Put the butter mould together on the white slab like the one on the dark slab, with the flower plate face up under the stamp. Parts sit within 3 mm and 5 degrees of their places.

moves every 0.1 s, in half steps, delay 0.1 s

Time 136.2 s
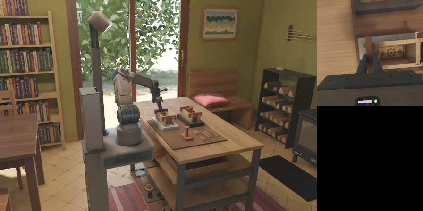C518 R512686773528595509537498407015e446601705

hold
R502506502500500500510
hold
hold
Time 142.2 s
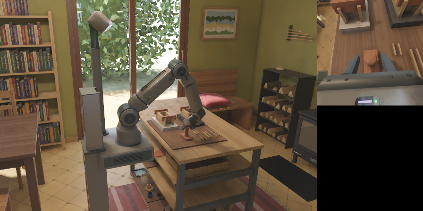C518 R557692700475572565593500536056e538575640

R504502501500500500460
R504502501500500500490
R504502501500500500490
R502502502500500500490
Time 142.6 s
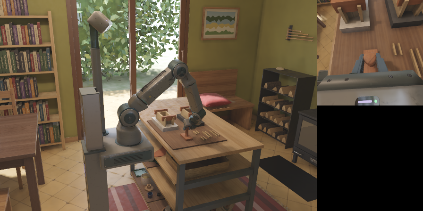C518 R557692700475572565593500536030e538576640

hold
hold
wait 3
R504492501
R505480503
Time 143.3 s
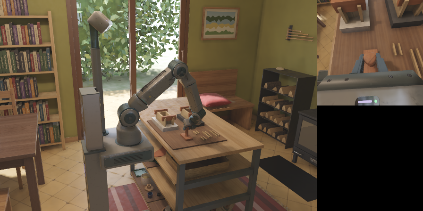C518 R557692700475572565593500536030e538575640

R503458504
R497438508
R489420522502500500500
R479414537
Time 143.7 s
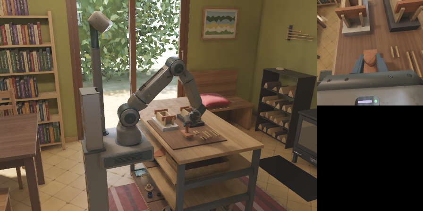C518 R557683700475572565593500536030e533570640

R468420557
R458434571
R451452582
R448468587
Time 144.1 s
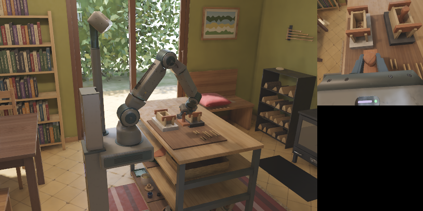C518 R550667711475572565593499536030e521560642

R445480591
R443488593
R443492593500498500500
R445496593
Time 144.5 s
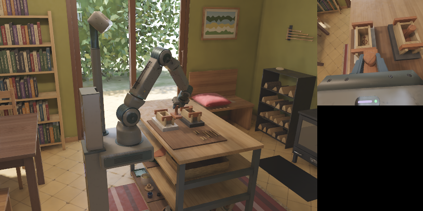C518 R538661729475572565593500536030e514558648

R443498593
R445502591
R453510578
R465522562
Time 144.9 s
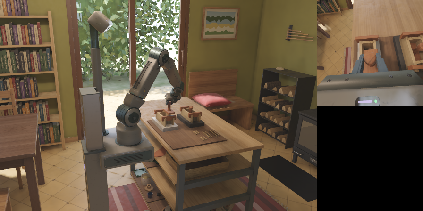C518 R525661748475572565593500537030e511560657

R482528539
R491528520
R497518507500500500500
hold
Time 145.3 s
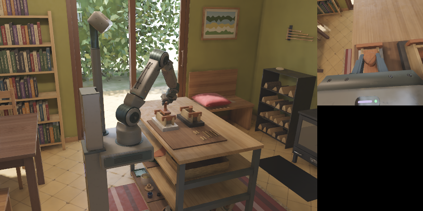C518 R519666757475572565593500537030e512565663

hold
hold
R504504501
R502508502
R502510502500498502500
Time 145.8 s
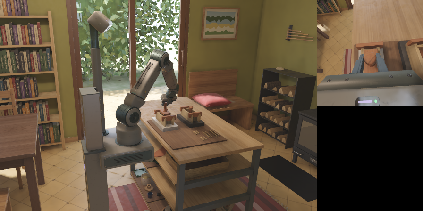C518 R519667757475572565593500537030e513565664

R502510502
R504508501
R502508502
R503508504
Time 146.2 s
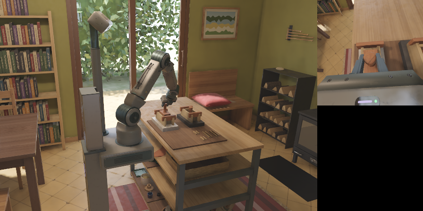C518 R519669757474572564593500538030e514566664

R503510504
R504510501500500500500
R504512501
R502512502
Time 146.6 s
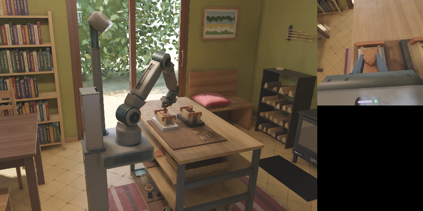C518 R519670757474572564593500538030e515567665

R503512504
R503510504
R503512504
R504512501
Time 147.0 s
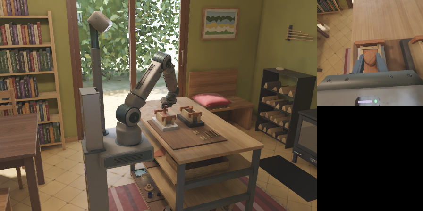C518 R519673757474572564593500538030e516568665

R504512501
R502512502
R503512504
R503512504
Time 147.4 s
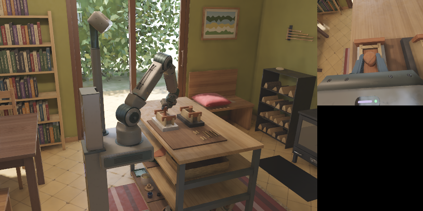C518 R519675757474572564593500538030e517569666

R505512503
R504512501
R502510502
R503510504
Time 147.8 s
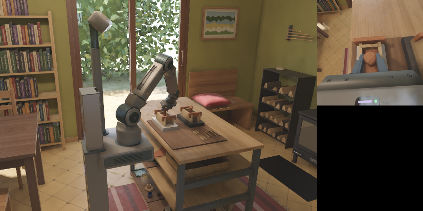C518 R519677757474572564593500538030e519571666

R503512504
R505512503
R504512501
R505510503
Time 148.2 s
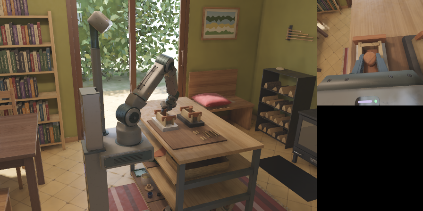C518 R519680757474572564593500538030e520572667

R503512504
R505510503
R504510501
R505506503
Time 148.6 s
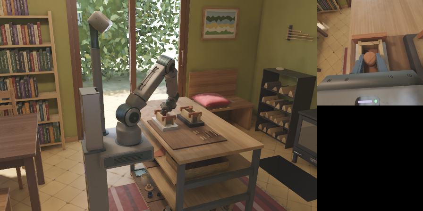C518 R519682757474572564593500538030e521574667

R503504504
hold
hold
R504502501
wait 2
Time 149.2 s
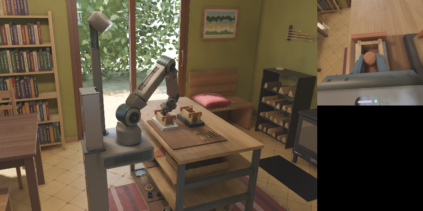C518 R519682757474572565593500537030e522574667

hold
R504502501
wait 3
R504502501500500500510
R504502501500500500509
hold
hold
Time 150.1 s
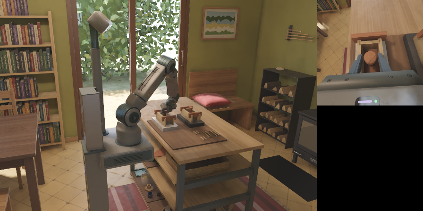C518 R519682757474572565593500537040e522574667

R503498504
R503478506
R503452506500500500507
R503438506
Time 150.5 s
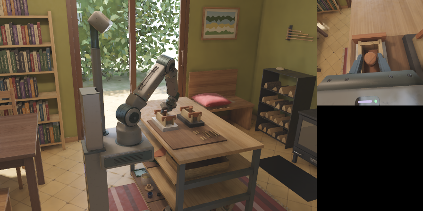C518 R519679757474572565593500538039e521573667

R504440499500500500526
R510440488
R516434473
R519440463
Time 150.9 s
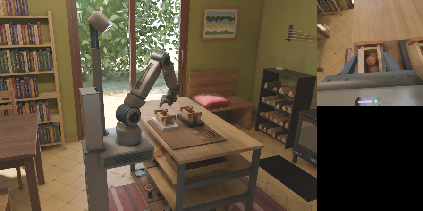C518 R520664754474572564593499538070e511563661

R520456461
R517474467
R515484476
R508492489
